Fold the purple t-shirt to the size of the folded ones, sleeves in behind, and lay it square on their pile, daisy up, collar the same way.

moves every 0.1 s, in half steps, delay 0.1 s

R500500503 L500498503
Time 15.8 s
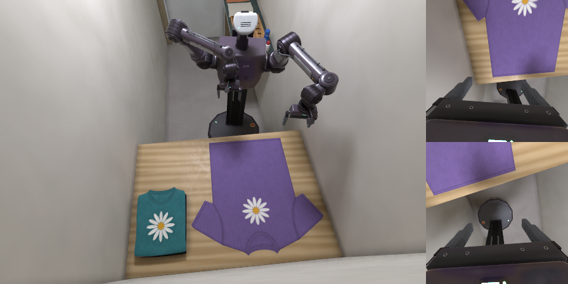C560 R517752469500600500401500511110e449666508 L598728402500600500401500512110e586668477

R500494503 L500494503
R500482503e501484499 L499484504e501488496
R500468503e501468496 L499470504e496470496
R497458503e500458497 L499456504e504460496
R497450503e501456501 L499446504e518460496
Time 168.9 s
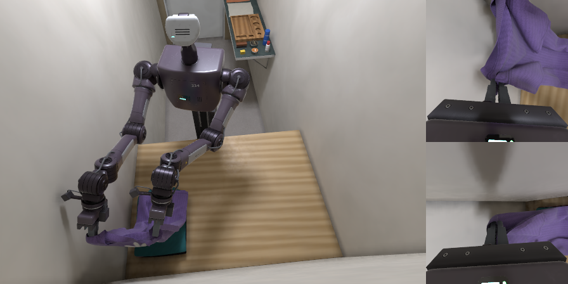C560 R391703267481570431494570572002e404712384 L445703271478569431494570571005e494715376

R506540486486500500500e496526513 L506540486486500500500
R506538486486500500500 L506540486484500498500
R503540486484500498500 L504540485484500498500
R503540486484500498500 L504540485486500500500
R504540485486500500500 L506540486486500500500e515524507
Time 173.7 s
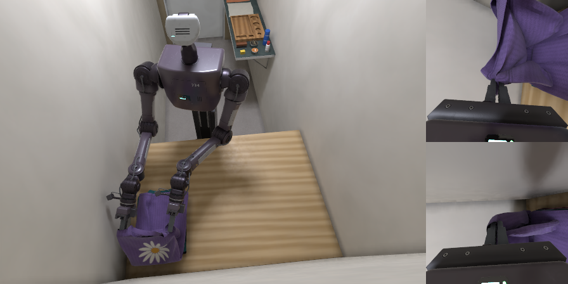C560 R391759280483542411496590543002e403751420 L445759284481542411496590543005e509750404

R501528538 L499530540
R499530540 L499530540
R498532538 L499530540
R498530538 L498530538
R498530538 L498530538499498499500
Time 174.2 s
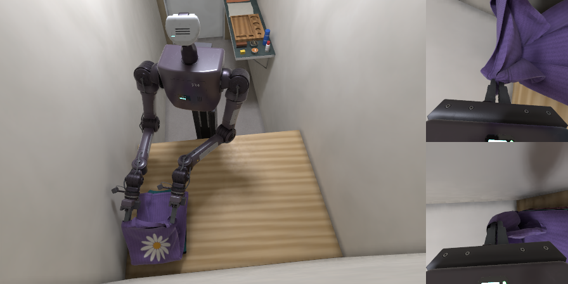C560 R390768290483542411496590543002e403756431 L444768295482542411496590543005e512754411

R498530538e492508532 L498532538
R499532537 L501532538
R501532538 L499530537500498500500
R501532538 L499532537
R499530537 L499532537
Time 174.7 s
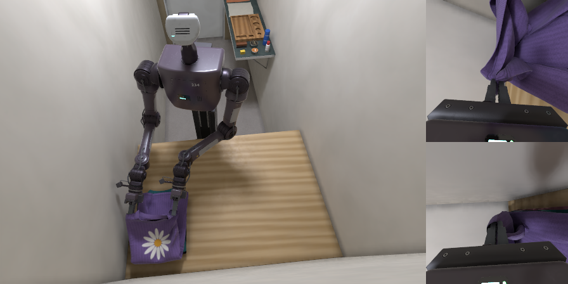C560 R390777300483542411496590543002e402758441 L443777304484542411496590543005e513756417

R498528535 L501530535
R498528533 L501528533501498499500
R500524528 L500524528
R501520524 L500522525
R503516520 L501518521
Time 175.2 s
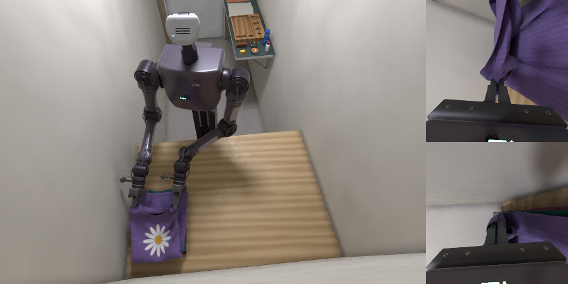C560 R389785309483542411496590543002e402759449 L443785313485543411496590544005e514758422

R503514517 L501512516
R501510513 L501508513
R501506510 L501506510
hold
hold
